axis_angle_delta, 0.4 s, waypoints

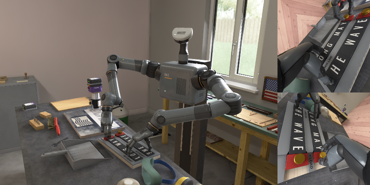R 537 -180 51, 0 0 -100, 75 66 0, 24, tips 16 27 124, 25 67 124, 6 68 125, -13 40 66. L 544 79 44, 2 -1 -100, -79 61 -2, 96, tips 18 9 122, 29 -106 123, 6 -107 124, -18 -107 121. Base. Camera 1368 845 674, -70 -66 -27, -69 73 1

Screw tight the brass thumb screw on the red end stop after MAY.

right position: 0.1 0.0 -0.1; rotation: -0.06 0.99 0.15 0.1; gripper: 0.5; thumb: 0.1 0.9 -0.2; index: 0.0 -0.4 -0.1; middle: 0.0 -0.5 -0.2; ring: 0.0 0.0 -0.3
left position: -0.1 0.2 -0.7; rotation: 0.49 0.87 0.11 1.2; thumb: 0.1 -0.1 0.0; middle: 0.0 0.1 0.2
